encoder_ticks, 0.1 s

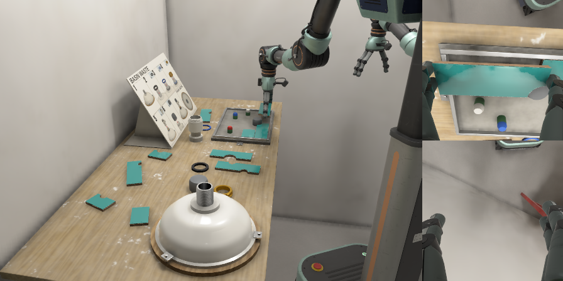R joints 6 0 109 0 -115 -90, 432 -238 203, 0 0 -100, 0 100 0, 126, tips 0 -75 146, 12 74 147, -12 74 147. L joints 20 -4 62 -4 -82 -28, 522 204 57, 1 0 -100, -87 50 -1, 126, tips 0 80 142, 12 -81 142, -12 -81 142. Torso joints 881. Base. Camera -863 907 643, 86 -28 -43, -31 -95 -1
2111,2047,3290,2046,744,1023,126,0,-75,146,12,74,147,-12,74,147,2279,2003,2759,2004,1111,1730,126,0,80,142,12,-81,142,-12,-81,142,881,0,0,2048

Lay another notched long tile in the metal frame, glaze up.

2111,2047,3290,2046,744,1023,126,0,-75,146,12,74,147,-12,74,147,2280,2004,2759,2005,1111,1730,126,0,68,147,12,-71,146,-12,-71,146,881,0,0,2048
